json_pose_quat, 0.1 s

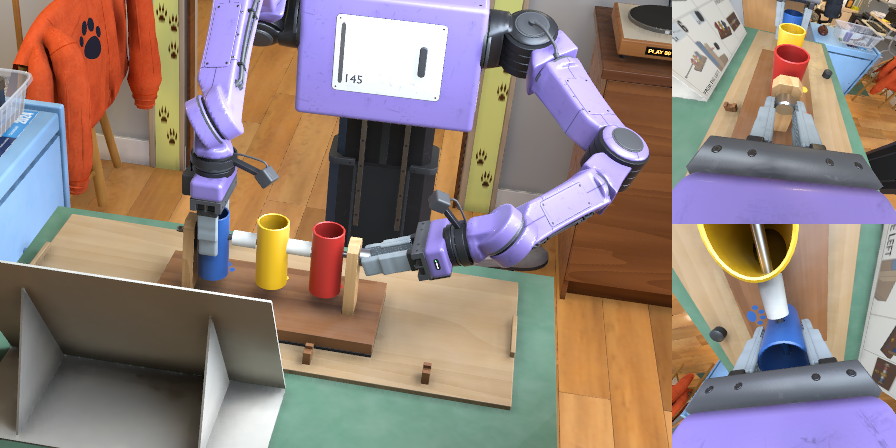R 558 -223 127, 0 0 -100, 100 -5 0, 48. L 569 29 132, -5 -93 -38, -100 5 0, 27. Base. Camera 1998 94 1066, -85 -7 -52, -13 99 7
{"right": {"position": [0.558, -0.223, 0.127], "rotation": [0.002, -0.724, -0.690, -0.001], "gripper": 0.048}, "left": {"position": [0.569, 0.029, 0.132], "rotation": [0.405, 0.571, -0.601, 0.385], "gripper": 0.027}, "base": [0.000, 0.000, 0.000]}

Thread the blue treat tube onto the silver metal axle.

{"right": {"position": [0.558, -0.227, 0.128], "rotation": [0.002, -0.724, -0.690, -0.002], "gripper": 0.044}, "left": {"position": [0.569, 0.029, 0.133], "rotation": [0.405, 0.571, -0.602, 0.384], "gripper": 0.017}}
